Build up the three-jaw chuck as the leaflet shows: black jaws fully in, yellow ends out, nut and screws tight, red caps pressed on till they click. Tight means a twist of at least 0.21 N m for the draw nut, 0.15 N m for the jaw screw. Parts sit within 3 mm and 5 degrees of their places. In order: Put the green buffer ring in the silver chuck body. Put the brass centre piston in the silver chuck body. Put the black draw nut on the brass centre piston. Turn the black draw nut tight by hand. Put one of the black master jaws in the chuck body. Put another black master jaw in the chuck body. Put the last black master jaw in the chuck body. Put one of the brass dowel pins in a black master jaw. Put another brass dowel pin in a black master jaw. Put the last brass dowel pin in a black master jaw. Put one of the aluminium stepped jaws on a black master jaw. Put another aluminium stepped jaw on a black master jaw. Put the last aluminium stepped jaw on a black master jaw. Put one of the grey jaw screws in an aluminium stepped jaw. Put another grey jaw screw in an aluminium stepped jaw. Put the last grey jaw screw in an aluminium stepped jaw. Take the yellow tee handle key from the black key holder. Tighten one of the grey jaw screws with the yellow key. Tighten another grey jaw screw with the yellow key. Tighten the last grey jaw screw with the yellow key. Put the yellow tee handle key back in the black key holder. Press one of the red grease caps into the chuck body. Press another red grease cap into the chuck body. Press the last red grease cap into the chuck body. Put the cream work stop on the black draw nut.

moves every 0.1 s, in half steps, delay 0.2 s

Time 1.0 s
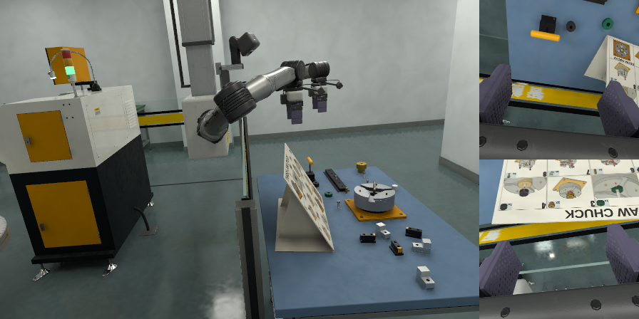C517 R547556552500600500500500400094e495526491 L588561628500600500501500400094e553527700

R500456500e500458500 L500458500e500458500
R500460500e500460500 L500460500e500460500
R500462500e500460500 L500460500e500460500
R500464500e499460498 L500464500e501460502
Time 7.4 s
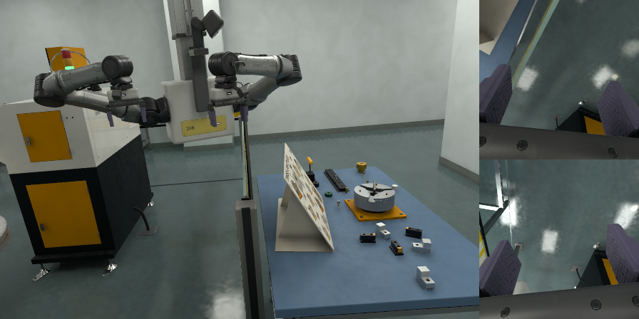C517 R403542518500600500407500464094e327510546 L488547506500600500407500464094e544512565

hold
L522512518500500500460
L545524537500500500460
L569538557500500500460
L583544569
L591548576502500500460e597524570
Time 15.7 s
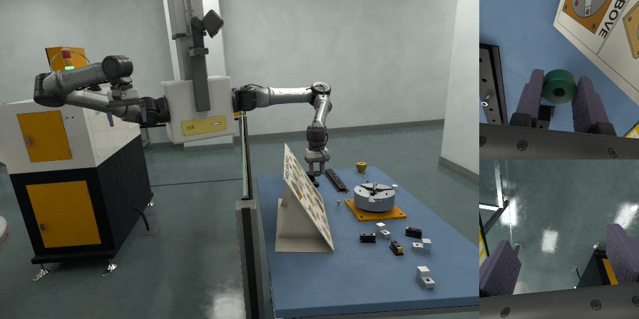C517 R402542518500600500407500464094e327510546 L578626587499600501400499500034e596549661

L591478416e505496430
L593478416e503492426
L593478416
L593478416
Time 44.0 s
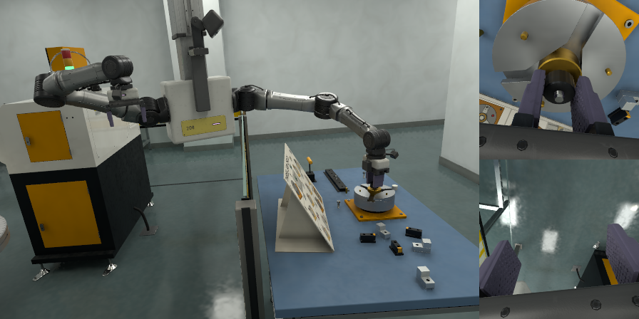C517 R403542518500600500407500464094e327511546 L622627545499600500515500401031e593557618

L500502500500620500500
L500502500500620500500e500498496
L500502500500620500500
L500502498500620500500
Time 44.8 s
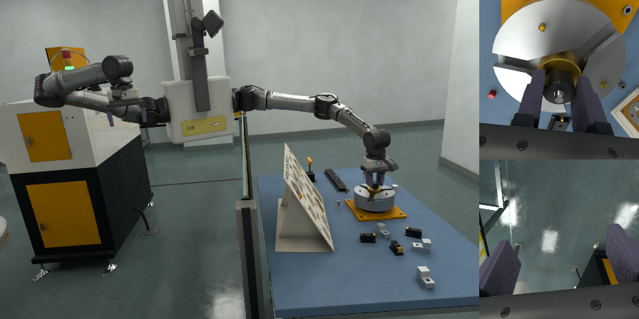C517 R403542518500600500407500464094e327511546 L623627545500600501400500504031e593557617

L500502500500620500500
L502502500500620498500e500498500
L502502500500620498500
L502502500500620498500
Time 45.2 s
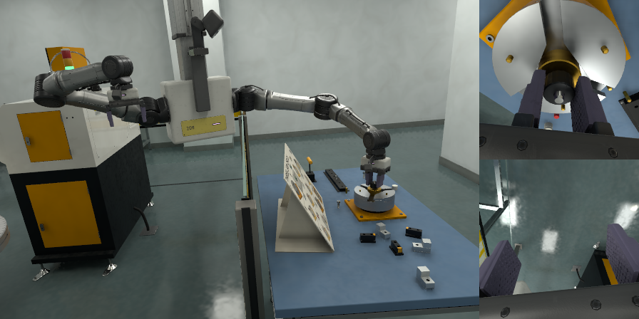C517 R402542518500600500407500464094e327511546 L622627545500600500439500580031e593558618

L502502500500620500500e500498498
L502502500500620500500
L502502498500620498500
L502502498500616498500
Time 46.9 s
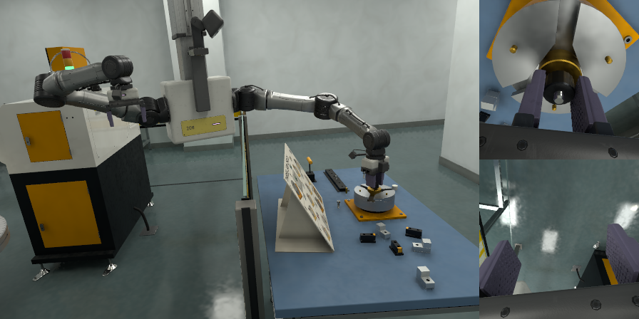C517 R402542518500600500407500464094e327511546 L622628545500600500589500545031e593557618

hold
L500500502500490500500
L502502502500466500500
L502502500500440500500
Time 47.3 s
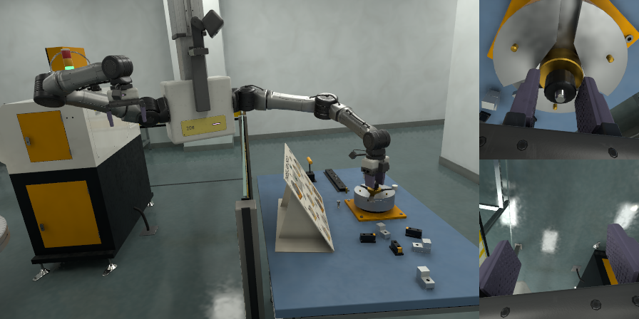C517 R402542518500600500407500464094e327511546 L622627545500600500588500547041e593557618

L500502500500412500500
L500500500500392500500e500496500
L500500500500384500500
L500498498500384500500
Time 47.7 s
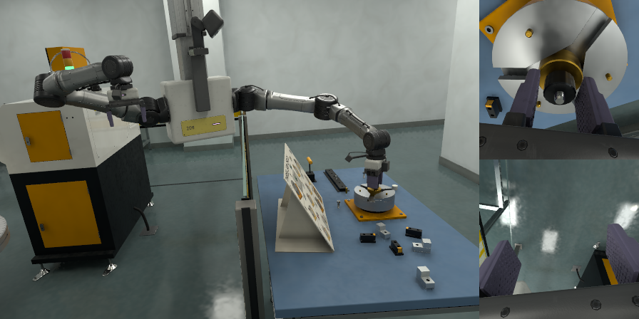C517 R402541518500600500407500464094e327511546 L623628545500600500556500583041e593558618

L500500500500384500500
L500500502500384500500e502496496
L500500502500384500500
L500498500500382500500
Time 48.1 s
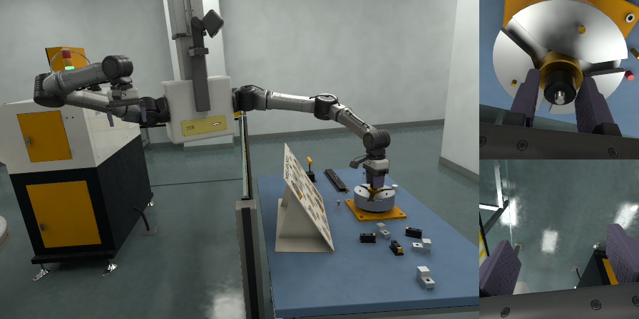C517 R402542518500600500407500464094e327511546 L623628545500600500464500593041e593557618

L500500500500384500500
L500502500500384500500e500498496
L500502500500384500500
L500498500500384500500
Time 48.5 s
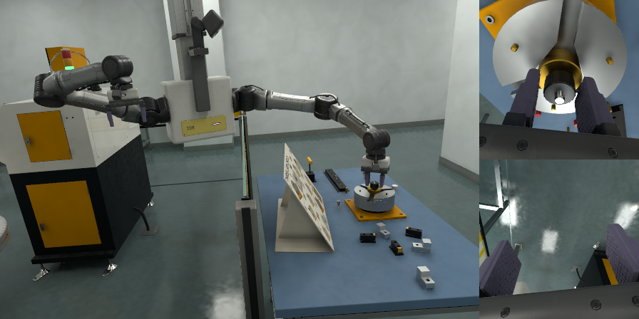C517 R402542518500600500407500464094e327511546 L623628545500600500406500534041e593557618

L500500500500382502500
L500500500500382502500e500496496
L500500500500384500500
L500498498500384500500
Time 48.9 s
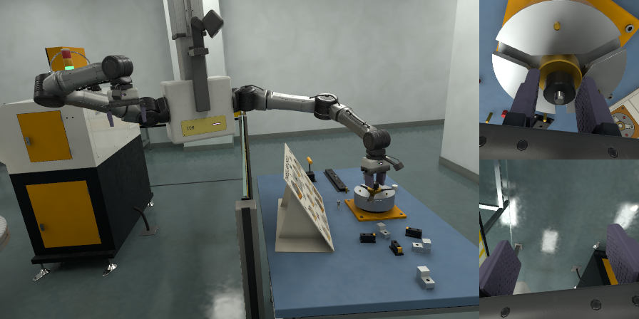C517 R403542518500600500407500464094e327511546 L623628545500600500408500460041e593558618

L500500500500384500500
L500502500500384500500e500496498
L500500500500384500500
L500498500500392500500
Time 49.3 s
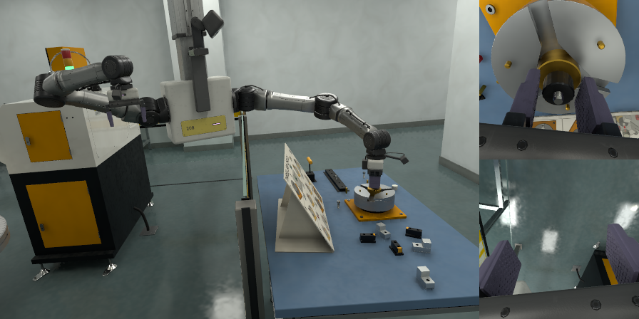C517 R402542518500600500407500464094e327511546 L623628545500600500470500405041e593557617

L500500500500414500500
L500502500500442500500
L500500500500472500500
hold
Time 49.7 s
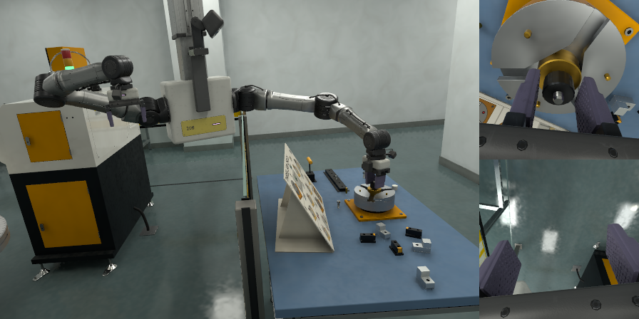C517 R403542518500600500407500464094e327511546 L623628545500600500542500409041e593557617

hold
L500500500500500500460
hold
hold
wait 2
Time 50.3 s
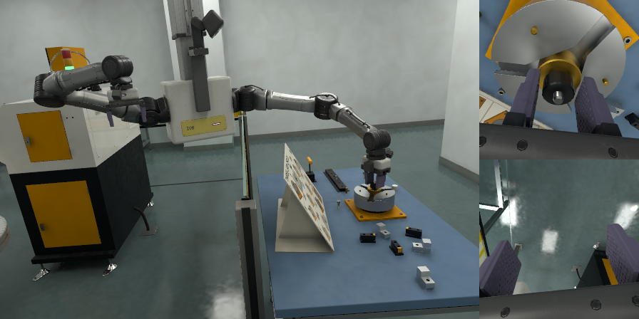C517 R402542518500600500407500464094e327511546 L623628545500600500546500411041e593557617

hold
L500500498498502500500
L500500498498520500500
L500500498500544500500e500498496
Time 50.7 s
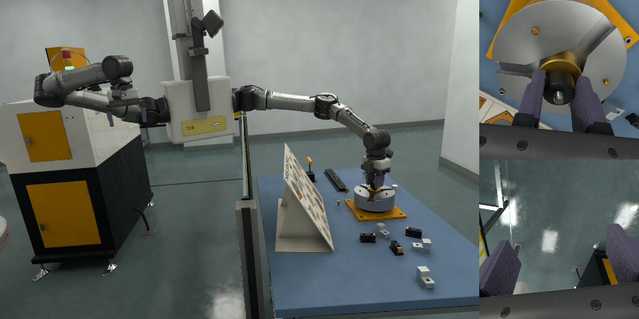C517 R402542518500600500407500464094e327511546 L623628545500600500546500411031e593557618

L500500500500574500500
L500500500500600500500
L500500500500614500500e500498496
L500500500500616500500
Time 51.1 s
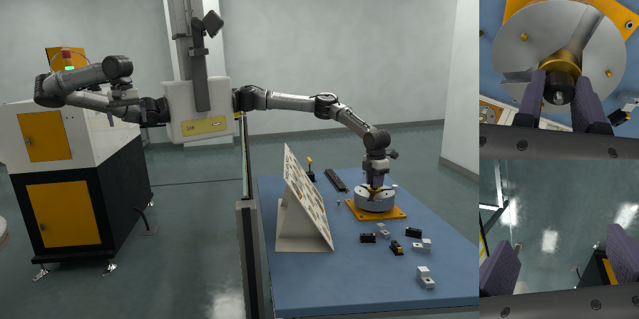C517 R403542518500600500407500464094e327511546 L623628545500600500507500400031e593557617

L500500500500616500500
L500500500500616500500
L500500500500616500500e500498500
L500500500500618500500
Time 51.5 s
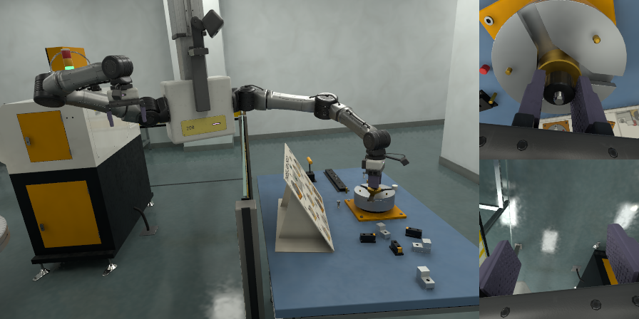C517 R403542518500600500407500464094e327510546 L623628545500600500438500422031e593557617

L500500500500618500500
L500500500500616500500e500498500
L500500500500616500500
L500500500500616500500
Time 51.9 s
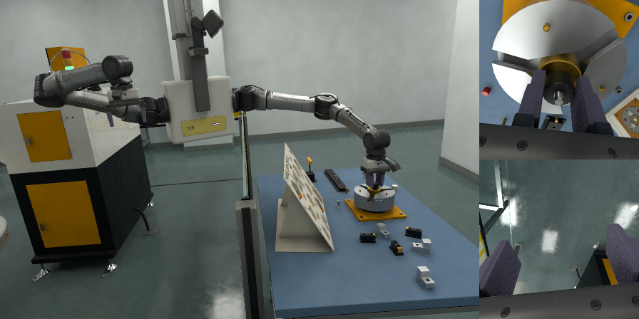C517 R402542518500600500407500464094e327511546 L623628545500600501400500496031e593558617

L500500500500616500500
L502500500500618500500e500498500
L502500500500618500500
L502500500500616500500
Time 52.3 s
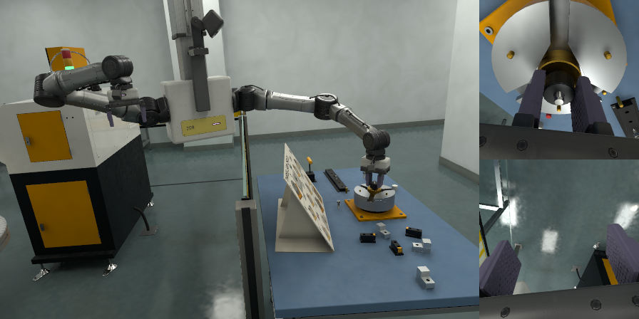C517 R403542518500600500407500464094e327510546 L622628545500600500431500572031e593558618

L502500500500616500500
L502500500500616500500e500496500
L502500500500618500500
L502500498500616500500
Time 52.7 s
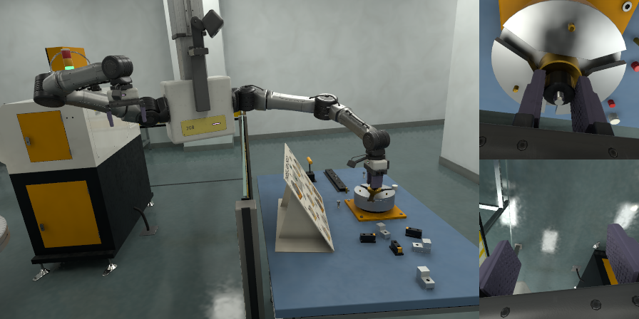C517 R402542518500600500407500464094e327510546 L622628545500600500510500600031e593558618

L502500498500596500500
L502500498500572500500
L502500498500542500500
L502500498500518500500
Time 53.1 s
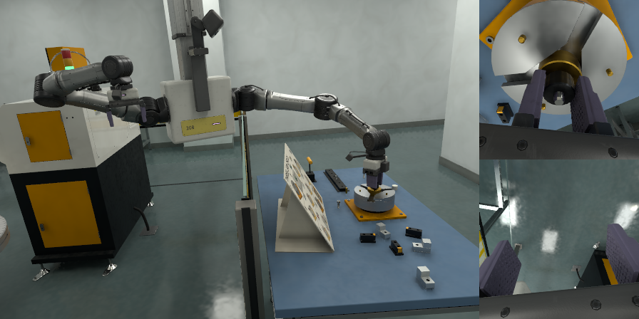C517 R402542518500600500407500464094e327510546 L622628545500600500578500562031e593558618

hold
hold
L500500500500500500500
hold
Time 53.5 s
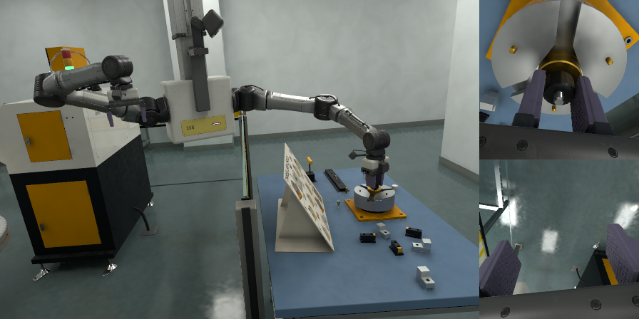C517 R402542518500600500407500464094e327510546 L623628545500600500589500545031e593558618

hold
hold
L500500498500500500510
hold
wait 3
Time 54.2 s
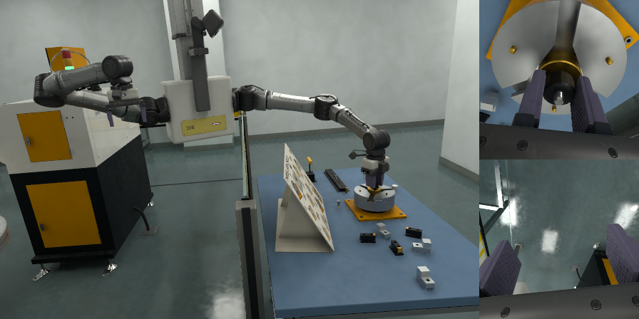C517 R403542518500600500407500464094e327510546 L623628545500600500589500545034e593558618

L500500502500482500500
L502500500500460500500
L502500500500432500500
L500500500500404500500
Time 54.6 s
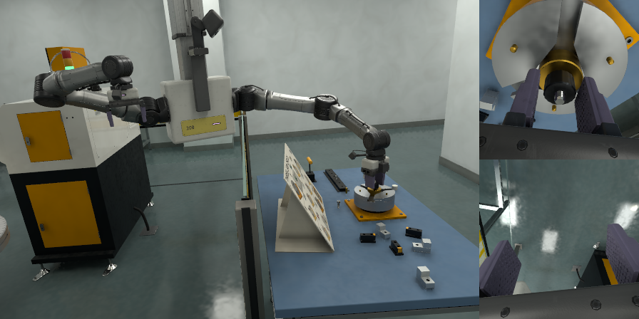C517 R402542518500600500407500464094e327510546 L622628545500600500587500549041e593558618

L500500500500388500500e500496500
L500500500500384500500
L500500500500384500500
L500502500500382500500
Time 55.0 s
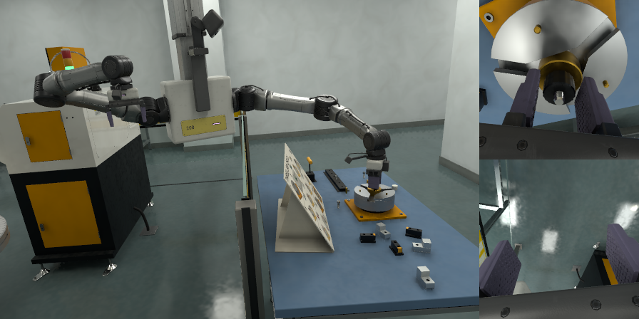C517 R402541518500600500407500464094e327510546 L623628545500600500531500595041e593558618

L500500500500382500500e500496498
L500500500500384500500
L500498500500384500500
L498500502502384500500
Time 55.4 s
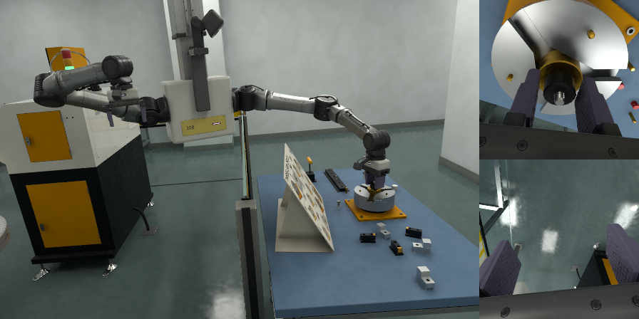C517 R402541518500600500407500464094e327510546 L623628545500600500448500585041e593558618

L500500500500382500500e500498498
L500500498500384500500
L500500500500384500500
L500500500500382500500
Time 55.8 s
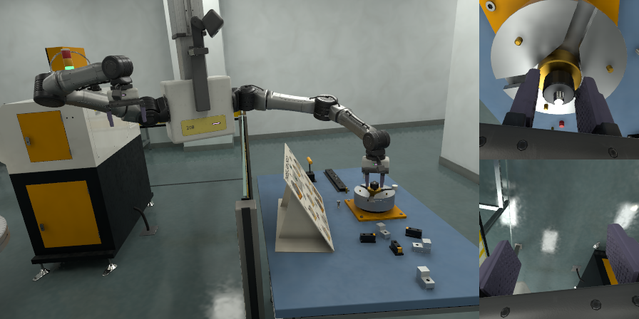C517 R402542518500600500407500464094e327510546 L623628545500600500401500516041e593559618

L500500500500382500500e500496500
L500500500500384500500
L500500500500384500500
L500500502500384500500e500498502
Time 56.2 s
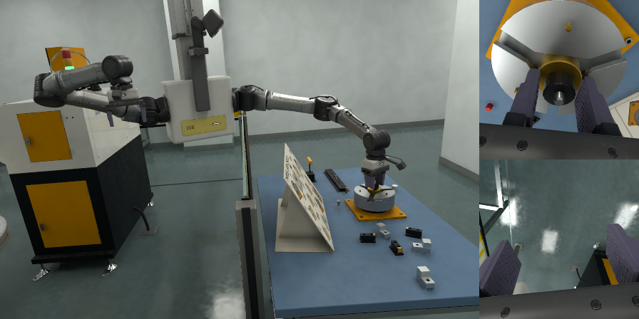C517 R402542518500600500407500464094e327510546 L623628545500600501417500445041e593559618

L500500500498384500500
L500500498498384500500
L500502500500398502500
L500500500500420500500e500496500
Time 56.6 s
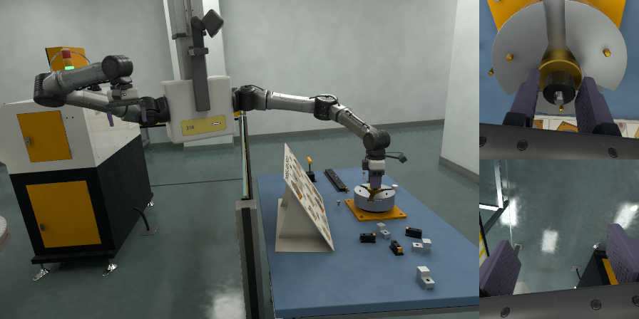C517 R402541518500600500407500464094e327510546 L623628545500600500487500401041e593558618

L500498500500450500500
L500498500500480500500
hold
hold
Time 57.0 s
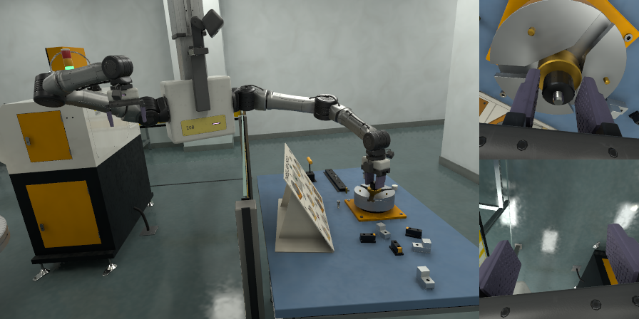C517 R403542518500600500407500464094e327510546 L623628545500600500546500411041e593558618

L500500500500500500460
hold
hold
hold
hold
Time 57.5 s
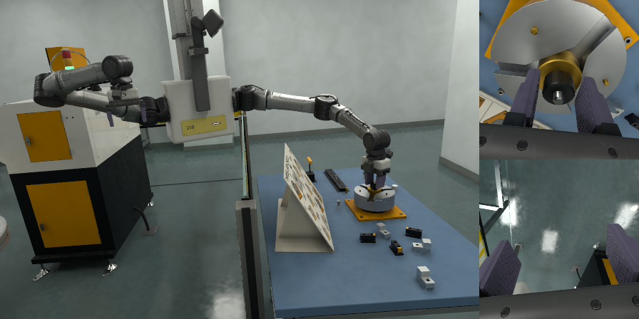C517 R403542518500600500407500464094e327510546 L623628545500600500546500411038e593558618

hold
hold
L500500500500516500500
L500500500500538500500
L500500500500568500500
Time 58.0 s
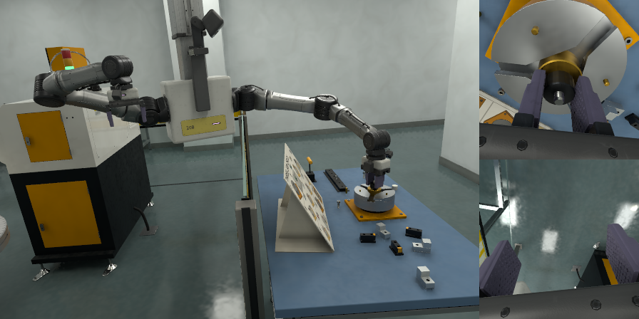C517 R402542518500600500407500464094e327510546 L623628545500600500546500411031e593558618

L500500500500596500500
L500500500500612500500e500496500
L500500500500616500500
L500500500500616500500
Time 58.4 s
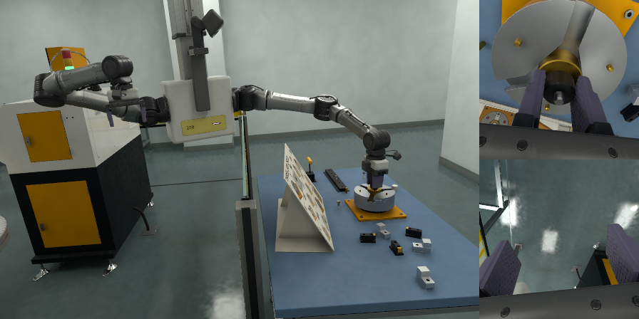C517 R402542518500600500407500464094e327510546 L623628545500600500491500400031e593559618

L500500500500616500500
L500500500500618500500e500496498
L500500500500618500500
L500500500500616500500
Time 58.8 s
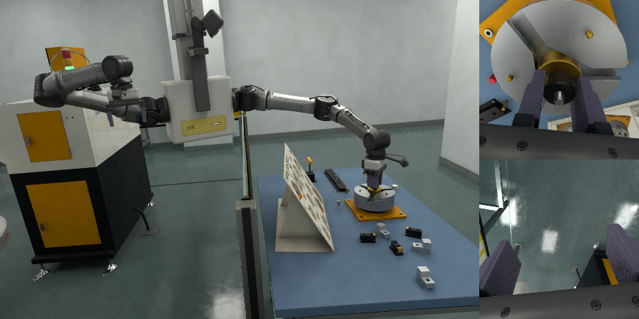C517 R402541518500600500407500464094e327510546 L623628545500600500426500433031e593559618

L500500500500616500500
L500500500500616500500e500498502
L500500500500618500500
L500500500500618500500
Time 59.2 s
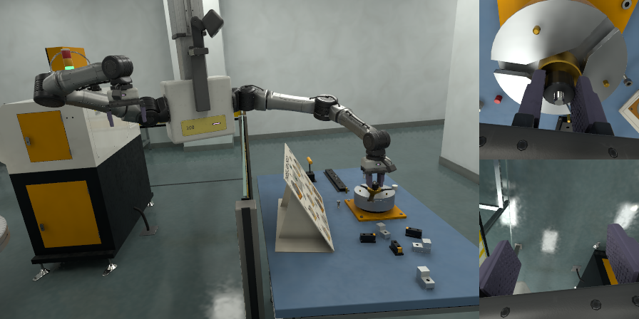C517 R403542518500600500407500464094e327510546 L623628545500600501401500512031e593559618

L500500500500616500500e500498502
L500500500500616500500
L500500500500618500500
L500500500500618500500e500498502
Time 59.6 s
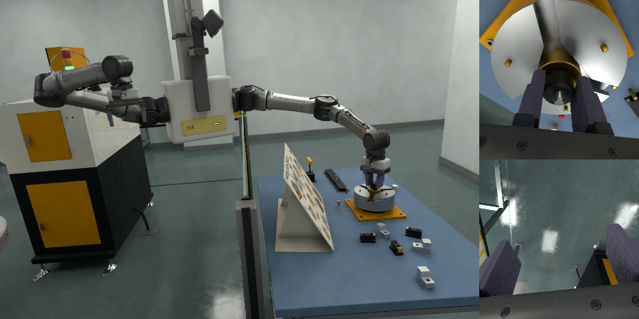C517 R403542518500600500407500464094e327510546 L623628545500600500454500589031e593559618

L500500500500616500500
L500500500500616500500
L500500500500616500500
L500500500500602500500e500496500
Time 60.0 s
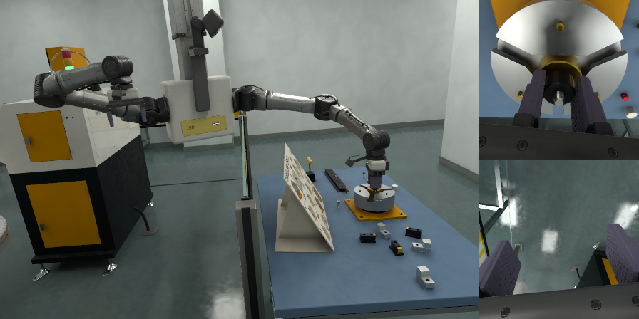C517 R403541518500600500407500464094e327510546 L623628545500600500527500596031e593559618

L500500500500578500500
L500500500500550500500
hold
hold
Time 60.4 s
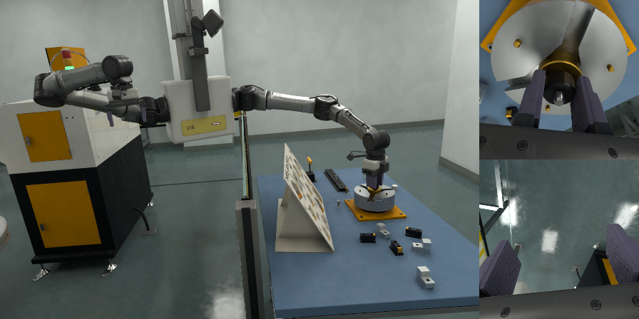C517 R402542518500600500407500464094e327510546 L623628545500600500586500550031e593559618

L500500500500500500510
hold
hold
hold
hold
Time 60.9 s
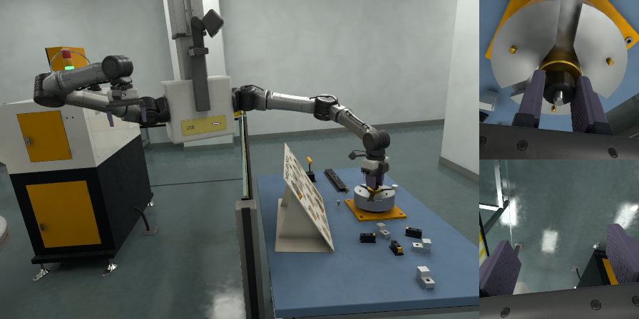C517 R402542518500600500407500464094e327510546 L623628545500600500589500546031e593559618

hold
hold
L500500500500486500500
L500500500500462500500
L500500500500432500500
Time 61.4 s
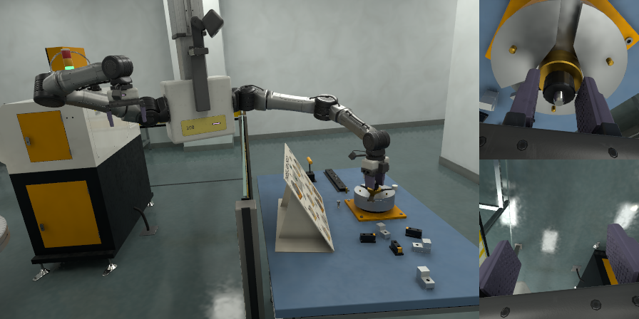C517 R403542518500600500407500464094e327510546 L623628545500600500588500547041e593559618

L500500500500404500500e500496500
L500500500500388500500
L502500498500384500500
L500502500500384500500
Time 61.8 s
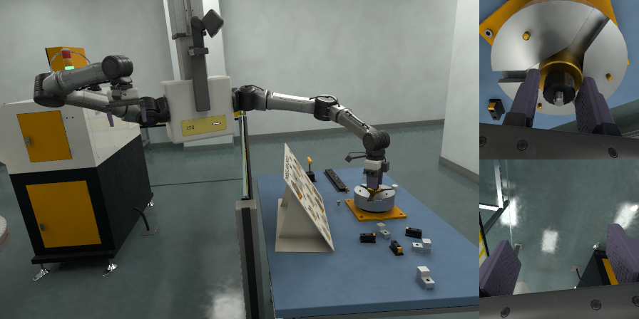C517 R402542518500600500407500464094e327510546 L623628545500600500550500587041e593559618

L500500500500384500500e500496498
L500500500500384500500
L500498500500384500500
L500500500500382500500
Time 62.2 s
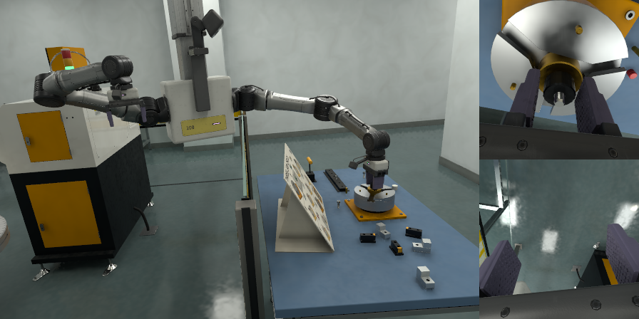C517 R402541518500600500407500464094e327510546 L623628545500600500467500595041e593559618

L500500500500384500500e500496498
L500500500500384500500
L500500500500384500500
L500502502500382502500
